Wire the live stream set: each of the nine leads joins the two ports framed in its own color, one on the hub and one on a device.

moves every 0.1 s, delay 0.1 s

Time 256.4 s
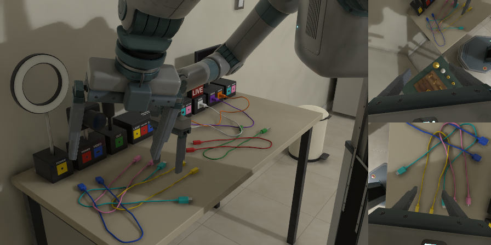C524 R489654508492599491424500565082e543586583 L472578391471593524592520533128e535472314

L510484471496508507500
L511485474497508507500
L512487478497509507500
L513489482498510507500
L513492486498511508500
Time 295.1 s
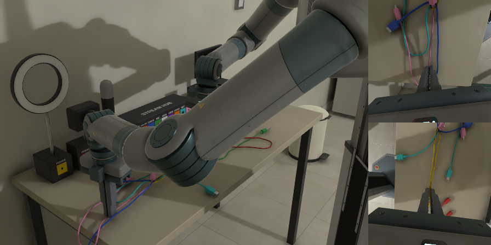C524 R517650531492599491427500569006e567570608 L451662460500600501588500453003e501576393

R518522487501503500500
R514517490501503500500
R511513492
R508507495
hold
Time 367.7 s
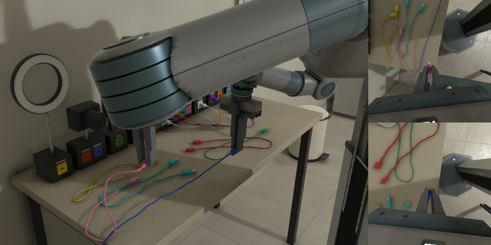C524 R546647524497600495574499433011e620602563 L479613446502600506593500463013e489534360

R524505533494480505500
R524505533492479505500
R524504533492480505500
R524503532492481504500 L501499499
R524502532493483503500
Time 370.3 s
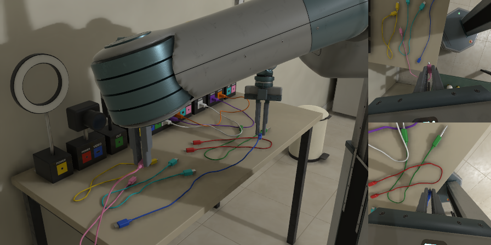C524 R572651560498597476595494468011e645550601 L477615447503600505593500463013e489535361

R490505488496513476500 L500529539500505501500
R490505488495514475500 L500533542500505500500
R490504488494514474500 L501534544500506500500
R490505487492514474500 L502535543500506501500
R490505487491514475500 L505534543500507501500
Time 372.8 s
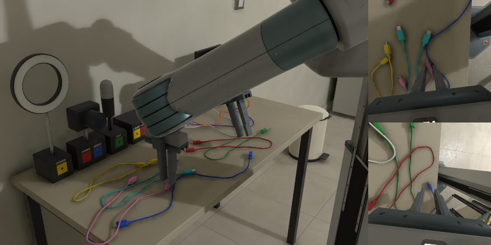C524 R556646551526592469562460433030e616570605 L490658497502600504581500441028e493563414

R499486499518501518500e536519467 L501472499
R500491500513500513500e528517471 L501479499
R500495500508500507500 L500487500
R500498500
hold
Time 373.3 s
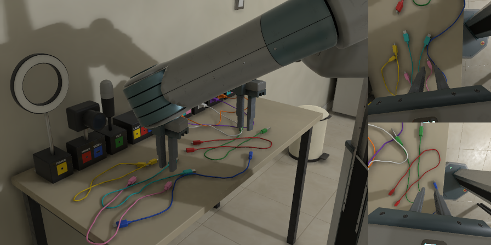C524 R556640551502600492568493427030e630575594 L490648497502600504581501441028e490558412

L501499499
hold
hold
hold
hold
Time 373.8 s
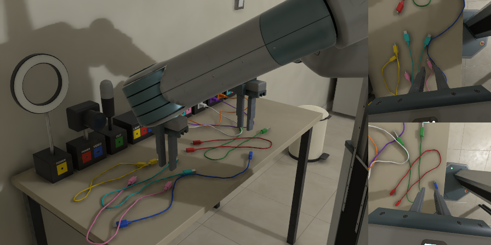C524 R556640551501600494568495427030e630575593 L490647497503600504581500441028e489558412

R501499499
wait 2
R492500496501500500503e492515490 L500492492500498500500
R480501492501499500500e480530481 L499484483501496499500
R465503487502497499500e458542477 L496472471502493499500
R452505484504496498500e438547477 L494463462503489498500
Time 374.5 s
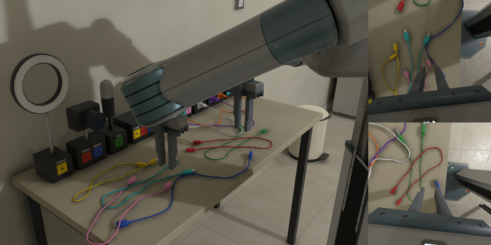C524 R552641550501600495568495427033e628579591 L490644494503600505582500443028e489557410

R441506481506494496500e421549473 L492454453503485498500
R433507480507493496500e409544471 L492450447504482497500
R429507478507492496500e401529481 L492447445505479497500
R429507478508491496500e396511494 L493446445506478497500
R428507479508491496500e395498499 L492445444506475498500e509472428
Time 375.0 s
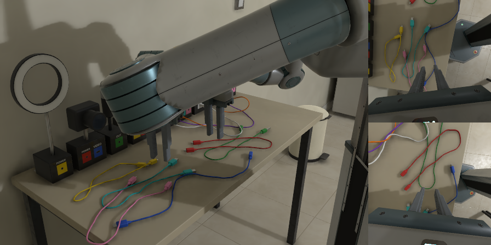C524 R526644542507600504574497433033e597598581 L485625474504599512593501464028e486549385

R428508480508492497500e399492493 L492443442507474498500
R432509481507494498500e415493484 L492442440507472498500
R440511482505495499500e434496477 L492441439508472499500
R457514486503496499500 L492441439507472500500
R473517491 L492441439507473500500
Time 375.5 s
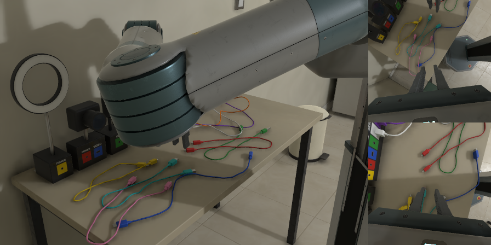C524 R497649534512598515581500441033e558597577 L481601450499597523600501503028e493537354

R487514496 L492441440507475501500
R495509499 L492442441506477501500
R499503499 L492446446505481501500
R501500500500500501500 L493453452504485501500
R501500500 L494463462503489501500
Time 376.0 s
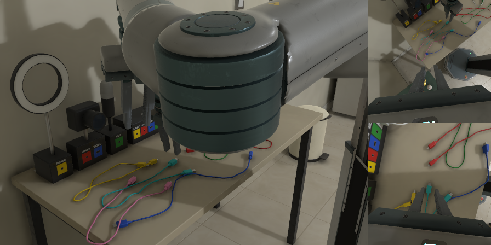C524 R492653533512598516582500442033e552597572 L477578425488595530593500536028e510524327

L496472472501492500500
L498482483
L499490492500498500500
hold
hold
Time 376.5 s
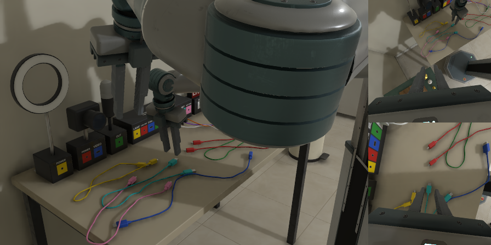C524 R492654533511598516582500442033e552597572 L475568416485594531590500545028e518518318

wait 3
R501499501 L502500501
R501499502 L501500502
hold
L501499502
hold
hold
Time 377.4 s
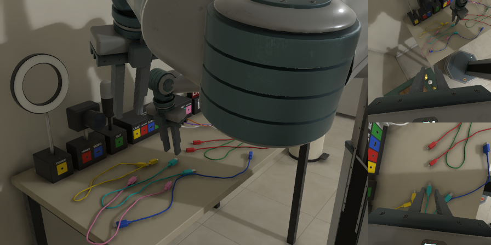C524 R492653533511598516582500442033e552597573 L475568416485594531590500545028e518518318

R500507501
R500515501
R500523501
R501525500
R501522500
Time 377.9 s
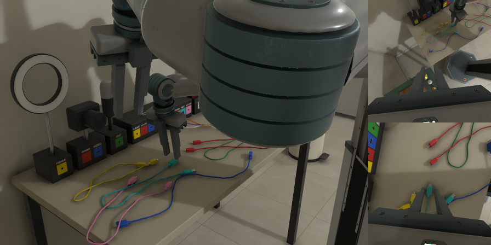C524 R492659533512598516582500442033e553598572 L475568416485594531590500545028e518518318

R501517500
R500511501
R501506501
hold
R501501500
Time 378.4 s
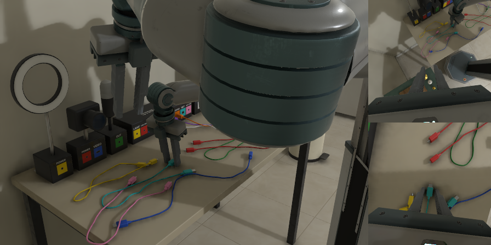C524 R492665533511598516582500442033e555599570 L475568416485594531590500545028e518518318

Re497498502
R501499500500499500467
hold
hold
hold
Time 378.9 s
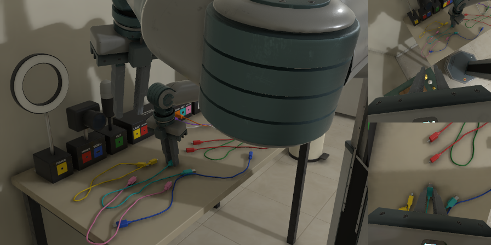C524 R492665533511598517582500443018e554599571 L475568416485594531590500545028e518518318

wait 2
R501489502
R502477504500499500500
R504462511500494500500
R507451518500488500500
R511441529500480500500e499473541
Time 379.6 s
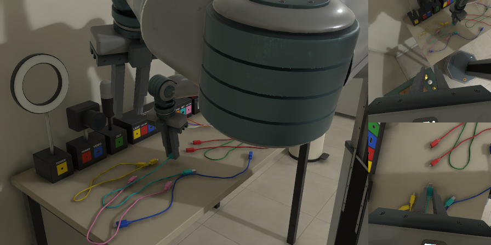C524 R493657535510598517584500446018e554597573 L475568416485594531590500545028e518518318

R514437540500473500500e502463552
R518443553500467499500e511452564
R520456564500464499500e523443570
R521477573501461499500e536435572
R520497578501459499500e545428569
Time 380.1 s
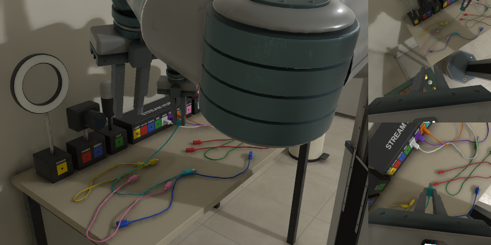C524 R499635555502598520599501486018e558582596 L475568416485594531590500545028e518518318

R519511580501458500500
R518519579500459500500
R517521579500460500500
R516522578500462500500
R515523577500465501500
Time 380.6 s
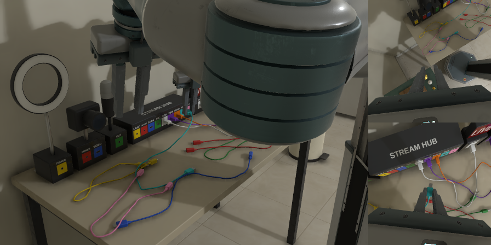C524 R506640584492598519592500538018e577550621 L475568416485594531590500545028e518518318

R513525574500469501500
R508527565501475501500
R502528553501482501500
R496526536501489501500
R493522522
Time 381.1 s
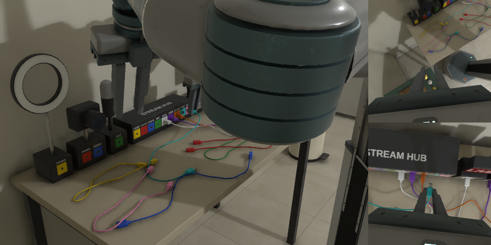C524 R511652616484598513567500574018e583530627 L475568416485594531590500545028e518518318

R495514510
R498507504
hold
R500499499500500500500
hold
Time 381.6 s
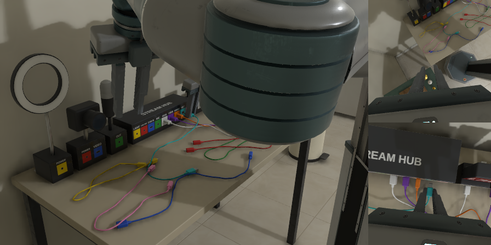C524 R509657620484598513565500576018e583536626 L475568416485594530590500545028e518518318

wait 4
R501498498
hold
hold
hold
R501498500
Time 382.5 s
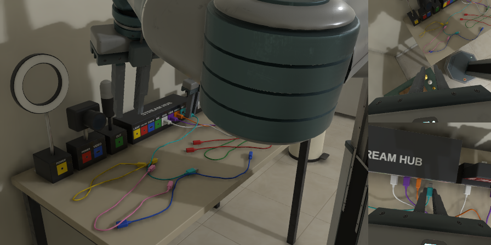C524 R509657620484598513565500576018e583536626 L475568416485594531590500545028e518518318

R500497501
R498497502
R496497503
R495498503
R496498503501500500500
R496499504
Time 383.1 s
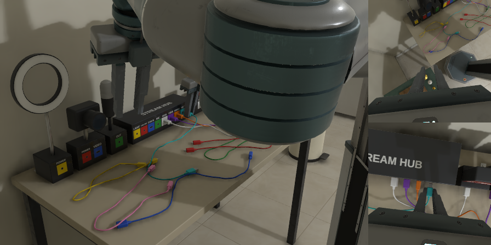C524 R507657621484598513565501576018e582536626 L475568416485594530590500545028e518518318

R496499504
R496499504
R495498504
R494498505
R493498506
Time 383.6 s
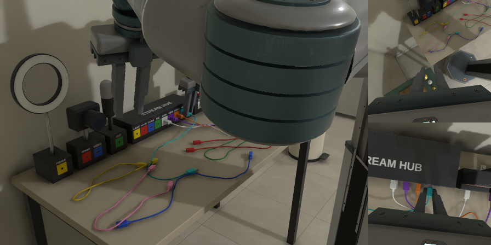C524 R506657622485598513565500576018e582537625 L475568416485594531590500545028e518518318

R493498507
R493498507
R492498508
R490498509
R489498510
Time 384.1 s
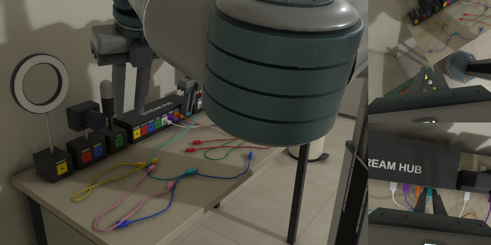C524 R505657623486598513565500576018e581539625 L475568416485594531590500545028e518518318

R488498511
R489498510
R487498512
R486498513
R500501501500500500500
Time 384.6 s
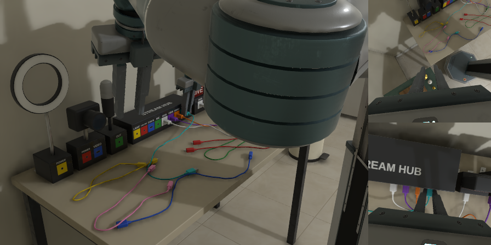C524 R504657623486598512565500576018e580540625 L476568416485594531590500545028e518518318

hold
hold
hold
hold
hold
